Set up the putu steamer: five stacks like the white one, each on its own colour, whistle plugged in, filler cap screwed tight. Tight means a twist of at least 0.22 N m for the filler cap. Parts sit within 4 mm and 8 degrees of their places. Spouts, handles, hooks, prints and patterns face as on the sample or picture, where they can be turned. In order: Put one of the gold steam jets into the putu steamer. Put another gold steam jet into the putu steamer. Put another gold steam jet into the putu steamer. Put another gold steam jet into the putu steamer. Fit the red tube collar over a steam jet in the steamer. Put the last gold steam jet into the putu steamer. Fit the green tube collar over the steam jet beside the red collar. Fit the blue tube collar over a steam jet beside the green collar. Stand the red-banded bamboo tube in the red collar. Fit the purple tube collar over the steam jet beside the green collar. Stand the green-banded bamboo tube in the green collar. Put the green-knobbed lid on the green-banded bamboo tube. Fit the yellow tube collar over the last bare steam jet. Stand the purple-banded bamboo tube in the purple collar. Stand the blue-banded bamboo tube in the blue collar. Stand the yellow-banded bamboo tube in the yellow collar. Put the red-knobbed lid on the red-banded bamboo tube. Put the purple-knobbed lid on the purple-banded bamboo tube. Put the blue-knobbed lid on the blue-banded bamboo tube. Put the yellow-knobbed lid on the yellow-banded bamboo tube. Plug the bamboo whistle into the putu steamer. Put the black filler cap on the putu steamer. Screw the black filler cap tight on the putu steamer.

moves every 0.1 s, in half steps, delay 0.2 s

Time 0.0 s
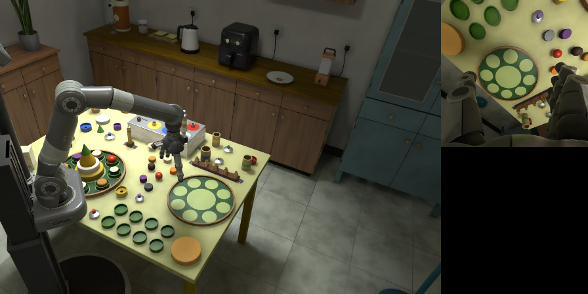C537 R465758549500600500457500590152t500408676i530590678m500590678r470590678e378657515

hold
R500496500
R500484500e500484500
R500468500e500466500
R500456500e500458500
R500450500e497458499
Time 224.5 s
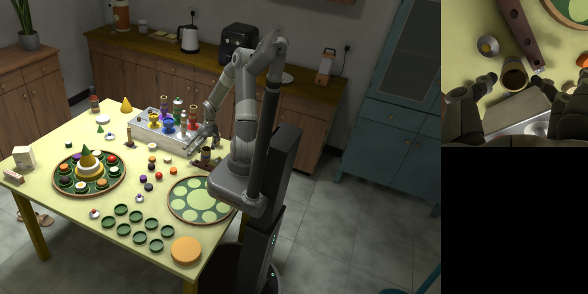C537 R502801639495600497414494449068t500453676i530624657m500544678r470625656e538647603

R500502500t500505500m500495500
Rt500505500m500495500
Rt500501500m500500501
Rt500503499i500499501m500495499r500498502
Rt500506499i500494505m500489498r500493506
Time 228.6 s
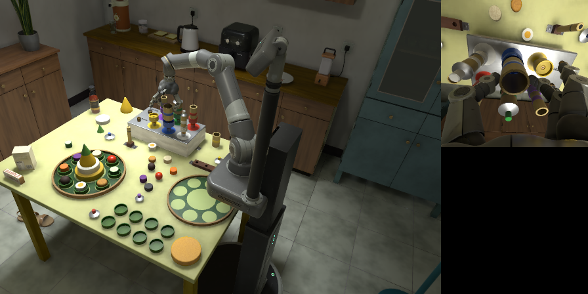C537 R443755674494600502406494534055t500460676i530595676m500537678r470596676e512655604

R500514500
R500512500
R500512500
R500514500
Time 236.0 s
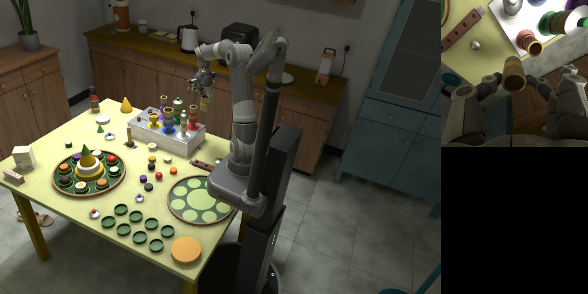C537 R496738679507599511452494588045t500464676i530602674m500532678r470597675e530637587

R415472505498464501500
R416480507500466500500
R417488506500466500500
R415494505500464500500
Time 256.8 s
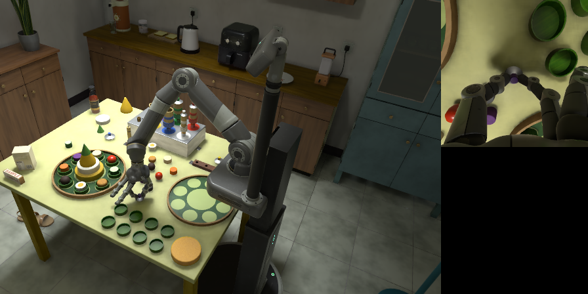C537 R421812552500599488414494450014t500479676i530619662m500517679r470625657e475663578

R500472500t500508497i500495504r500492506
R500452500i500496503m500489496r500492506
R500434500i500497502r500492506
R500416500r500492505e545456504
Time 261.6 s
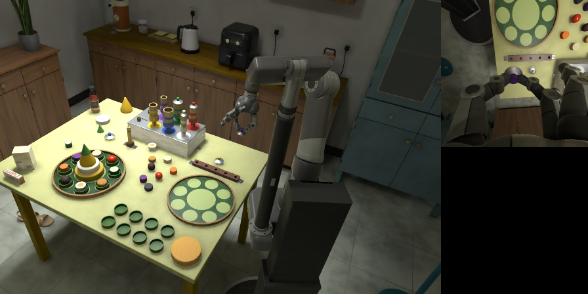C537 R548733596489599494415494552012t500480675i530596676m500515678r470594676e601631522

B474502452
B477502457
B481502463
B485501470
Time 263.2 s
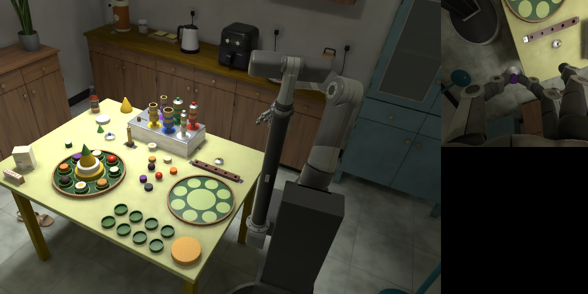C537 R589732600488599498434494575012t500480675i530596676m500515678r470594676e618631509

B557498468
B561498468
B564497467
B567497465
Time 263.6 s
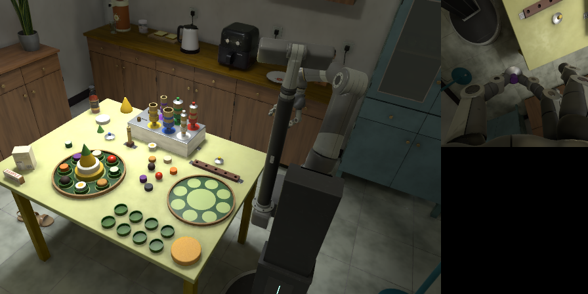C537 R608732623488599499440494580012t500480675i530596676m500515678r470594676e629631529

B569497467
R502500499 B570496467
B571496467
B570497471
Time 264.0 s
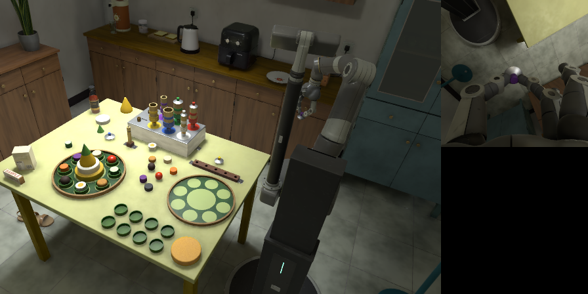C537 R635733649488599500449494585012t500480675i530596676m500515678r470594676e646631553

B569497472
B567497471
B564497473
B561497476
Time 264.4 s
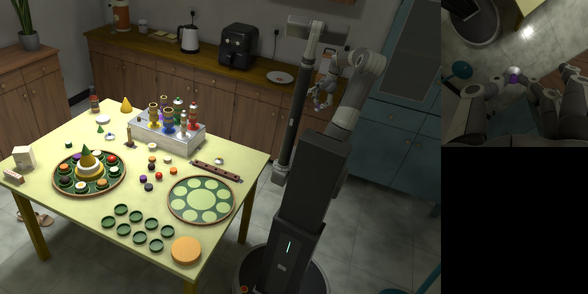C537 R665733673488599501457494590012t500480675i530596676m500515678r470594676e666631577

B557498478
B552498480
B547498481
R497498499 B541498484
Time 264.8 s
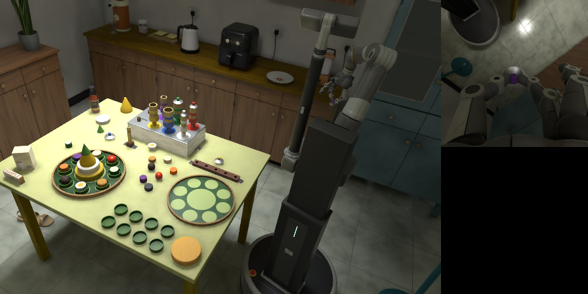C537 R691733692488599502465494593012t500480675i530596676m500515678r470594676e685631596

B535499487
B528499490
B522499492
B515499495
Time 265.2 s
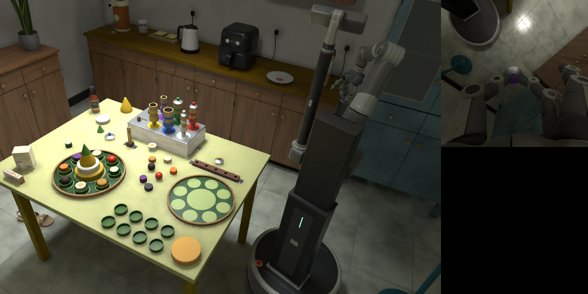C537 R709733703488599503470494595012t500480675i530596676m500515678r470594676e699631608

B507499498
hold
hold
hold
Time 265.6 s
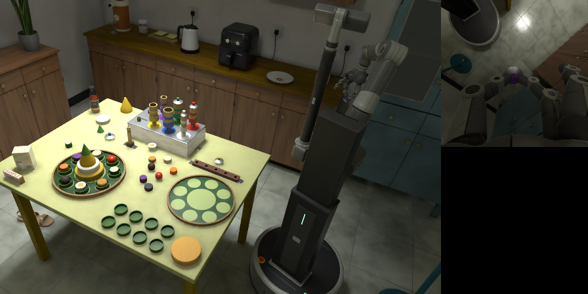C537 R714733707488599503471494595012t500480675i530596676m500515678r470594676e705631613

hold
hold
R499500498
hold
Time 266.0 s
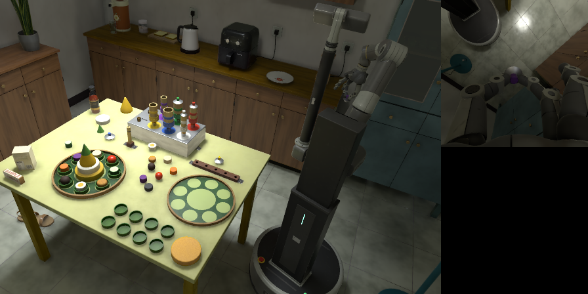C537 R715733706488599503471494596012t500480675i530596676m500515678r470594676e705631613

hold
hold
B500500500
B501500501
B503500504
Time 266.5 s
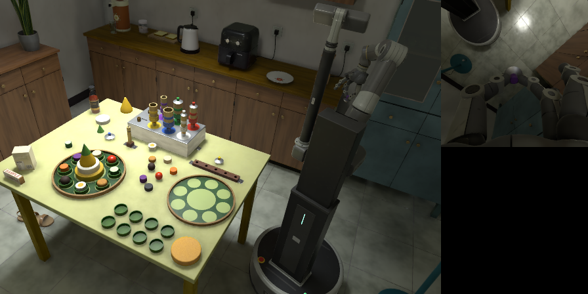C537 R715733706488599503471494596012t500480675i530596676m500515678r470594676e705631612

B506500509
B509500514
B512500519
B514500523
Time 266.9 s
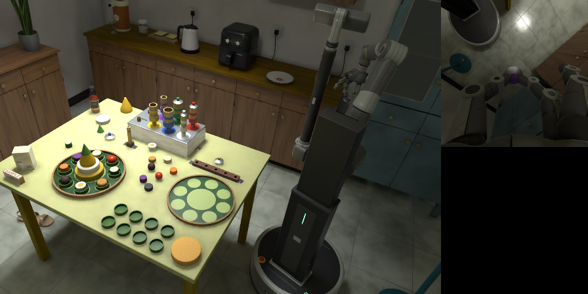C537 R714733708488599503470494595012t500480675i530596676m500515678r470594676e705631614

B517501527
R498500501 B521501531
B524501535
B526501539
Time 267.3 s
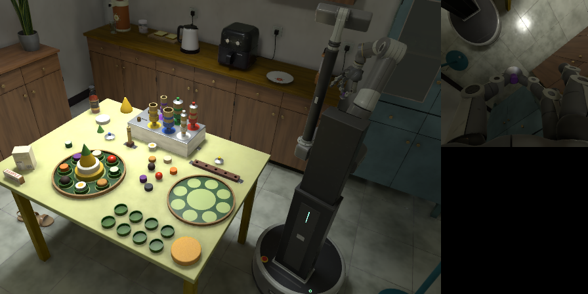C537 R710733716488599502464494593012t500480675i530596676m500515678r470594676e707631621

B528502544
B531502548
B534502550
B536503552
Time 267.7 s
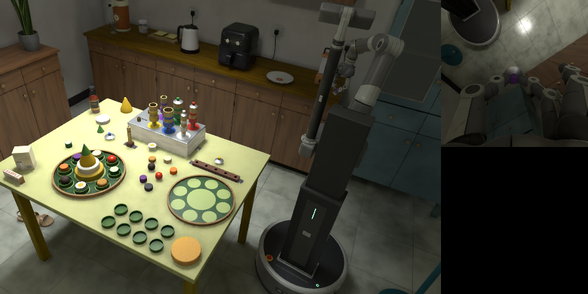C537 R702733729487599501454494589012t500480675i530596676m500515678r470594676e710631634

B539503556
B541503556
R498500501 B543503558
B545504562
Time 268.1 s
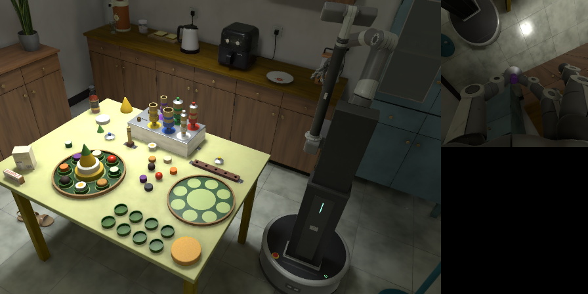C537 R688733746488599499440494580012t500480675i530596676m500515678r470594676e710631652

B547504564
B549504564
B551504566
B553504569
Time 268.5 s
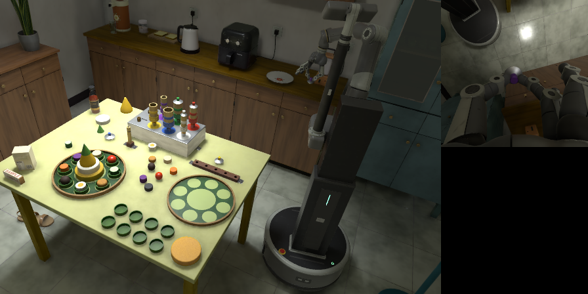C537 R667733764488599496426494567012t500480675i530596676m500515678r470594676e707631676

B555505570
B556505573
B557505573
B558505575
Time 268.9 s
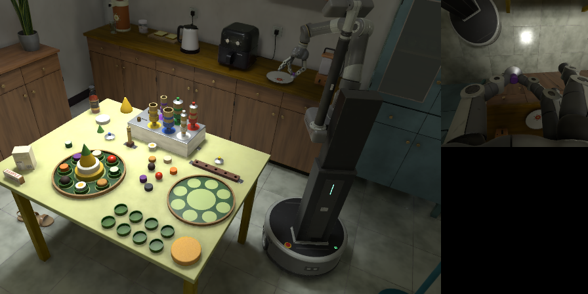C537 R639733779489599494413494549012t500480675i530596676m500515678r470594676e699631702

B559505577
B560505578
B561506580
B561506581
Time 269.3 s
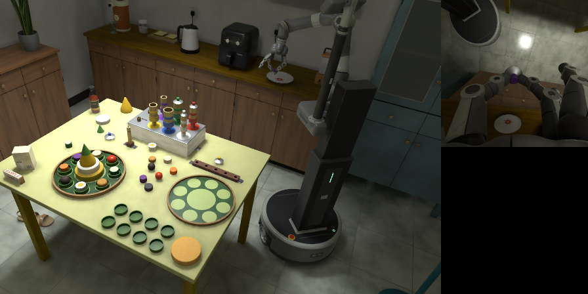C537 R606733788491599491404494526012t500480675i530596676m500515678r470594676e683631727

B562506580
B563506580
B563506581
B563506581
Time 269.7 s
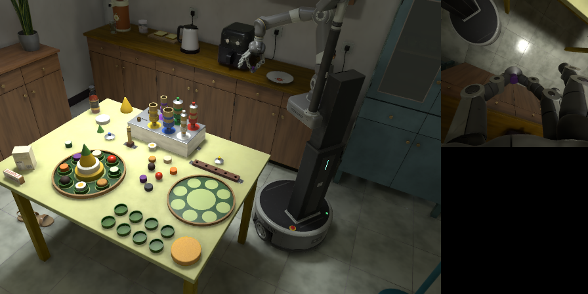C537 R570733788494599489400494500012t500480675i530596676m500515678r470594676e659631750

B563506580
B562505579
B562505579
B562505580
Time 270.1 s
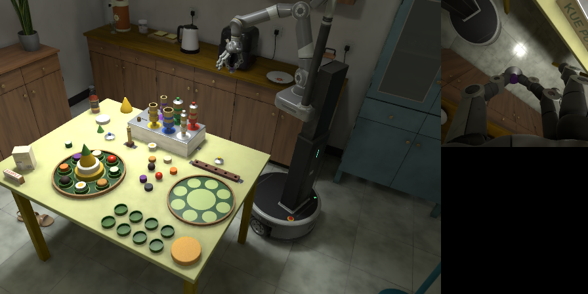C537 R533733779497599488404494473012t500480675i530596676m500515678r470594676e630631766

B562505579
B561505577
B560505576
B559504575
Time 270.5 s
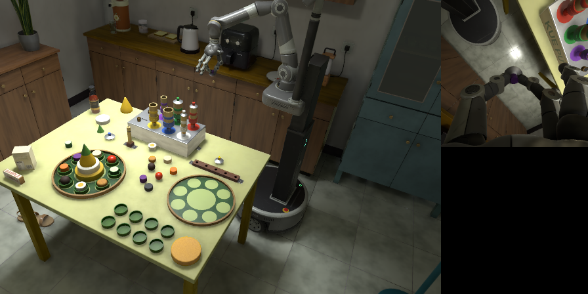C537 R501733761500599488414494449012t500480675i530596676m500515678r470594676e598631773

B559504573
B558504573
B556504573
B554504570
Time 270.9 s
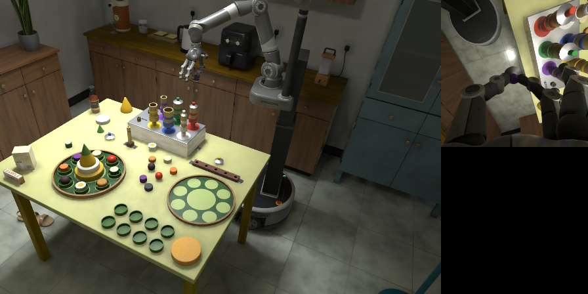C537 R476733736503599488429494430012t500480675i530596676m500515678r470594676e566631772

B553503568
B552503565
B551503565
B549503563
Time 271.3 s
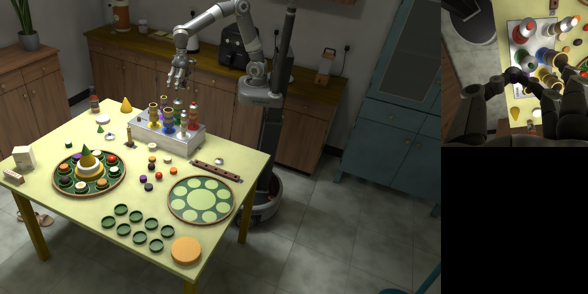C537 R459733709506599489447494415012t500480675i530596676m500515678r470594676e538631764

B547503560
B544502557
B542502554
B540502552
